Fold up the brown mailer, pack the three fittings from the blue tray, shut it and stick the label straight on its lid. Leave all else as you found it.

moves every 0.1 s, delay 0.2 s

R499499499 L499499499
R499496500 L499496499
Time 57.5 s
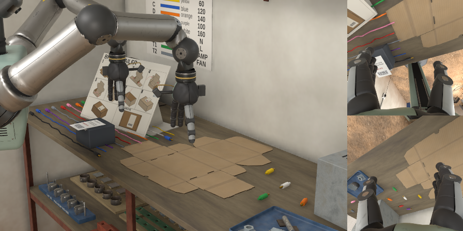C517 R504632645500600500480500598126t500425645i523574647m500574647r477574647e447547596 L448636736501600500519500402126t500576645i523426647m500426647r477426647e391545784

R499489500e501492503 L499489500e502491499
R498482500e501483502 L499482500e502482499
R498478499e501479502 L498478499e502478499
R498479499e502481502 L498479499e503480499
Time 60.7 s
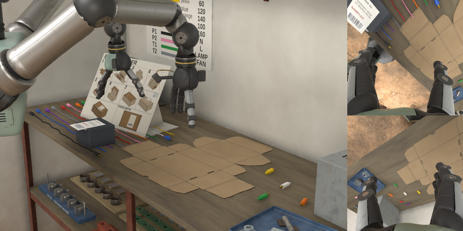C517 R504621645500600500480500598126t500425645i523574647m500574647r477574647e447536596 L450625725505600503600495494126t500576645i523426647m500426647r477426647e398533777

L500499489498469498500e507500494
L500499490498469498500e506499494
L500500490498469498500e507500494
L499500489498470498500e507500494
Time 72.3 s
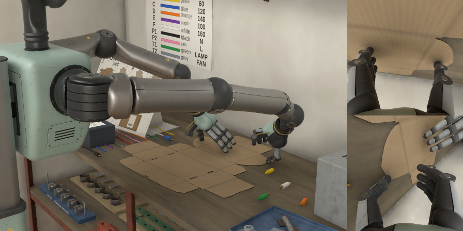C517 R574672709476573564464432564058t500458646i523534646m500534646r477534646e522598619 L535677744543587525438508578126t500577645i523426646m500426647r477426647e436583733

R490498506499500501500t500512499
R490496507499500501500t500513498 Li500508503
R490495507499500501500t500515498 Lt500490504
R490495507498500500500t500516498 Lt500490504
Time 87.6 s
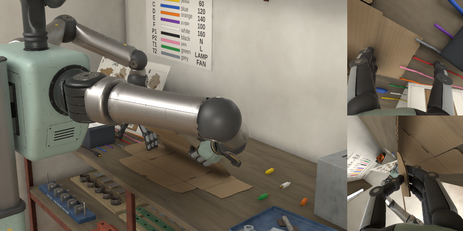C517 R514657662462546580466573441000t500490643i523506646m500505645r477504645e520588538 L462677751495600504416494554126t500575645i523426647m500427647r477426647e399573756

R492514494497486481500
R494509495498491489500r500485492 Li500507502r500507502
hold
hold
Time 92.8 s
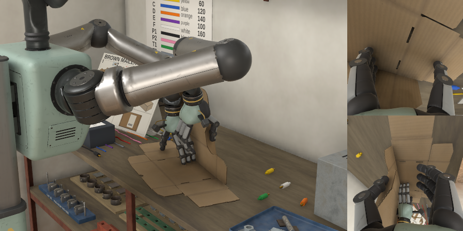C517 R510648657520596520410526464063t500454644i523534647m500534646r477534646e526560580 L498679719505600502440501580126t500576645i523424646m500426646r477426647e430575738

R462524505500502485500t500507501e466479590 Lr500499500
R464525507502501486500t500506500e462499590
R465526508504500488500e454508586 Li500503501
R467525508505500489500t500503500e440506581 Lt500498501
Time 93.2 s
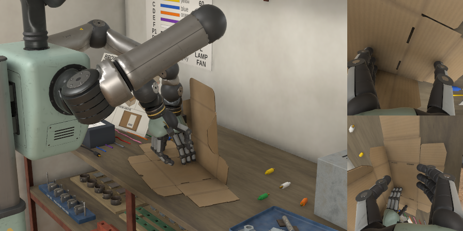C517 R494658659543588517418547467056t500460645i523534647m500534646r477534646e513550619 L498679719505600502440502580126t500577644i523425645m500426646r477426647e430575737

R472523506504500491500t500503500e432504568 Li500503502
R479520505503500493500e440505549
R487517504502500495500e455507532 Li500504502m500501500
R495514501e476509517 Lt500498501
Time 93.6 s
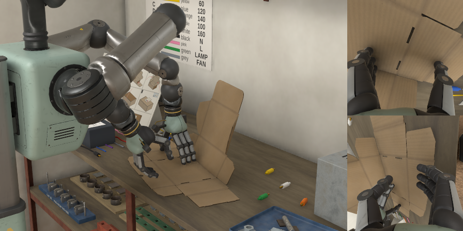C517 R483668662555580522426560470053t500463645i523534647m500534646r477534646e486553649 L498679719505600502440502580126t500577645i523424646m500426646r477425647e430575737

R500512500
R501511500 Lt500497501i500505502r500501499
R501510500 Lm500501501
hold
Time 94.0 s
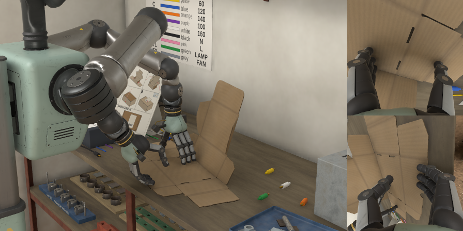C517 R482673663557579523427562470053t500464645i523534647m500534646r477534646e479557654 L498679719505600502440502580126t500577644i523425646m500426646r477426647e430575737

Lt500497502i500505503
Ri500502501r500502501 Li500506503r500499501
Ri500503501m500502501 Lt500496502
R501502500m500503501r500503501
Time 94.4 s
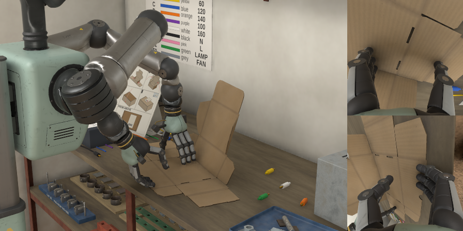C517 R481674663557579523427561470051t500464645i523532646m500533646r477533646e480558655 L498679719505600502440502580126t500576645i523425646m500426647r477426646e430575737

R501504500i500504500 Li500506502
R502506500r500504501 Lr500501500
R503506500501499499500m500504501 L497509500i500507502
R504505500501498499500i500506501m500506501r500506501 L495509501501498501500
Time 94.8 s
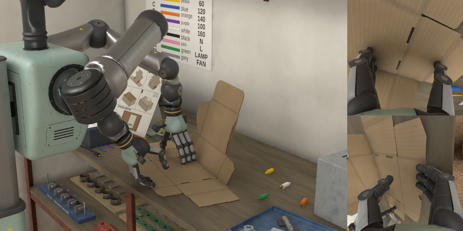C517 R481675663556579523427561470050t500464645i523531646m500531646r477531646e480558655 L498679719505600502440502580126t500576645i523425646m500426647r477425647e430575737

R506505500500496499500i500507501r500507501 L493509502501496501500
R508505499500495499500i500507502m500507502 L490509502501494501500i500508503
R510505498500494499500i500508502m500507502r500508501 L488509503501492501500t500496501
R510505499500493498500m500508502r500508501 L487509503501491501500i500509504m500503501
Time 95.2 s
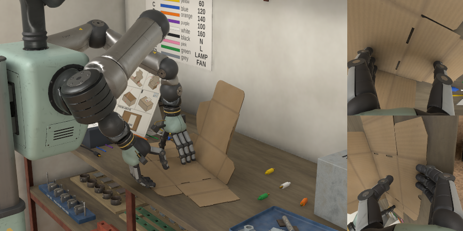C517 R482675663555580526428561466050t500464645i523532646m500532646r477532646e482557653 L497679720505600503436501577126t500576645i523424646m500425646r477426646e429575738

R511506499500492498500i500509502r500508501 L487509503500491501500t500497501i500510504
R512506499501492498500m500509501r500508501 L486509502500491501500m500504501
R512506499501492498500r500509501 L487509502500491502500i500511504m500504501
R512506499500492498500i500510502 L487509502500491502500i500512504m500504501
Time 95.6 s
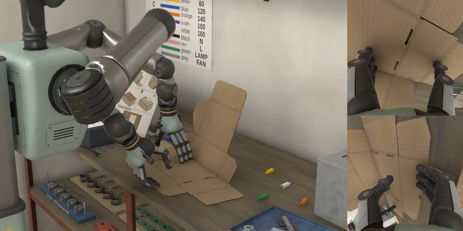C517 R485674663551580532432561459051t500464645i523532646m500532646r477533646e487556650 L493679721505600503428501569126t500575645i523423646m500425646r477426646e427576741

R512506499500493498500m500509502r500508502 L488509502500492501500i500513505
R511506499500494498500e518511492 L489509502501494501500t500498501m500504502
R510507499500496498500e517515494 L491509502501495501500i500514505m500504502
R509508499500497498500i500509501e512515497 L492509501500496501500
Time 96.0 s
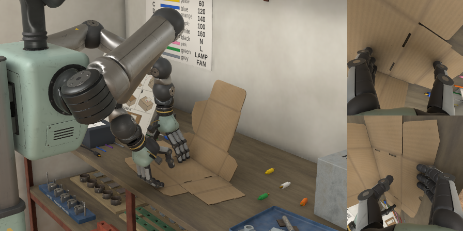C517 R487674663547580537436560452053t500464645i523534647m500535647r477535647e494556645 L490679721504600504421501562126t500575645i523423645m500425646r477425646e425576742

Re504513503 Li500516505m500505502
Li500516505m500505502
Li500516505m500505502
Li500516505
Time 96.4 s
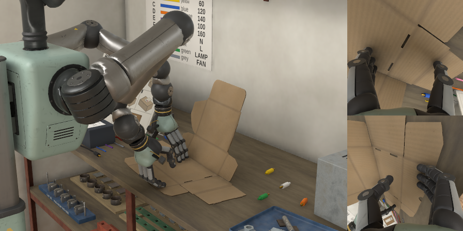C517 R488674663546580538437560450052t500464645i523534647m500534647r477535647e498557642 L489679721505600504420502560126t500575645i523424646m500426646r477425646e424576743

R506505499i500510501m500508501 L495507501i500517505m500505502
R505498499 L495500501t500498501
R503492499500502497500r500506501 L497493501501501501500i500516505
R494488499500507498500 L503490500501506501500i500514505
R484485500501512498500i500499500m500498500r500498499 L509489498501512501500t500501500i500507503m500498499
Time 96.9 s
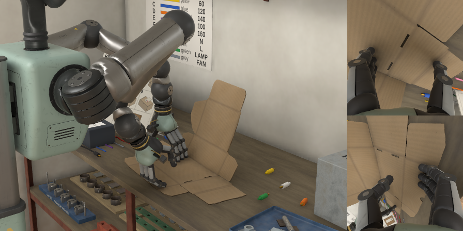C517 R489673663547580537437560451058t500464645i523541647m500540648r477540648e497555642 L489677722504600503420501560126t500574645i523433649m500429648r477426646e423575744

R476487501501518499500i500493499m500494499r500495499e456490524 L516492497501518500500i500493498m500497498e515491487
R475491501501519499500i500492499r500494499e454487521 L518496497500519500500t500501499i500488496
R485496500500512500500m500496499e471491510 L511498498500512500500i500488495m500498499
Re492497502 L504499499i500492497
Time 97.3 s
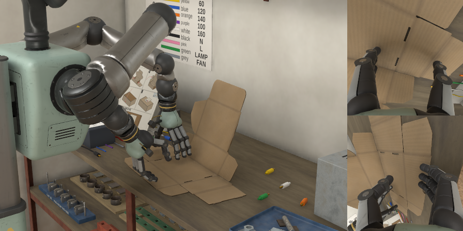C517 R481667664556579526429562467055t500464645i523537647m500537647r477537647e480550651 L495675721504600503436500577126t500575645i523434649m500428647r477426646e427572739

R500500499500501500500 Lt500501500m500499500
Rm500499500
hold
hold
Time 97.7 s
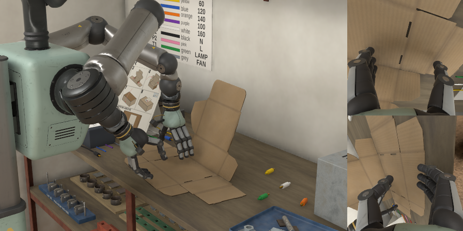C517 R480667664557579524427562470053t500464645i523535647m500535647r477535647e477549652 L496674721504600503439500579126t500576645i523426646m500426646r477426646e428572738

hold
R500501498
hold
hold
hold
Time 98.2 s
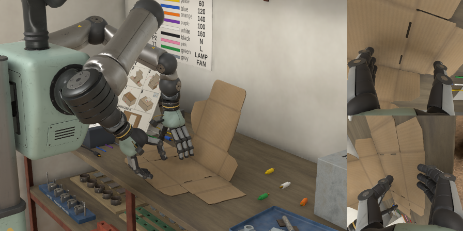C517 R480667664557579524427562470053t500464645i523535647m500535647r477535647e477550652 L496674721504600503439500579126t500576645i523426646m500426646r477426646e428572739

Re507503498
Re515510498
Re522516498
Re521516498
hold
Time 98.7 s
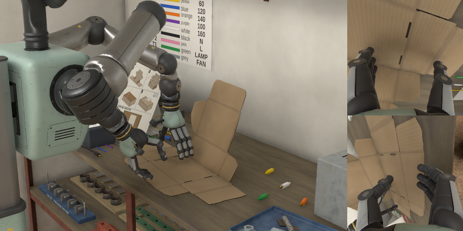C517 R480667664557579524427562470053t500464645i523535647m500535647r477535647e481553652 L496674721504600503439500579126t500576645i523426646m500426646r477426646e428572739

hold
hold
B500501497
B499508486
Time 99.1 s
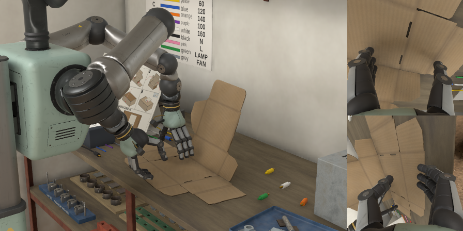C517 R480667664557579524427562470053t500464645i523535647m500535647r477535647e484555652 L496674721504600503439500579126t500576645i523426646m500426646r477426646e428572739

B497519468
B497528454
B497532449
B497529453
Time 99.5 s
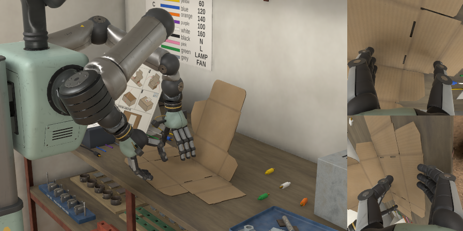C517 R480668661558579520425562475053t500464645i523535647m500535647r477535647e481555649 L500675717504600503444500583126t500576645i523426646m500426646r477426646e433572740

B497519467
B499508486
hold
hold
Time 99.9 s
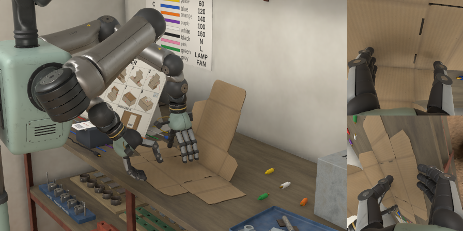C517 R476667660560579513423562483053t500464645i523535647m500535647r477535647e478555646 L502675713505600502454501589126t500576645i523426646m500426646r477426646e439572742

hold
hold
hold
hold
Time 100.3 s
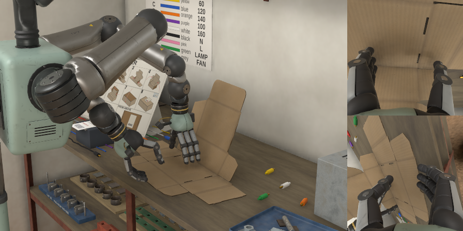C517 R477668659560579513423562483053t500464645i523535647m500535647r477535647e478556646 L503675712505600502454500589126t500576645i523426646m500426646r477426646e439572742

hold
R499501499 L499500499
R498506501e493499505 L496507500
R496511503e486499510 L492514502
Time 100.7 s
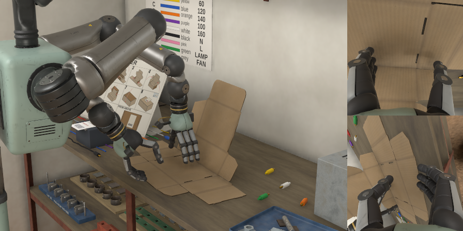C517 R477668659560579513423562483053t500464645i523535647m500535647r477535647e478556647 L503674713505600502454500589126t500576645i523426646m500426646r477426646e439572742

R497511502e490502509 L493514502
R498509500e499506505 L496511501
R500509499e505511502 L498509500
R500509499e509513500 Li500503501m500501501
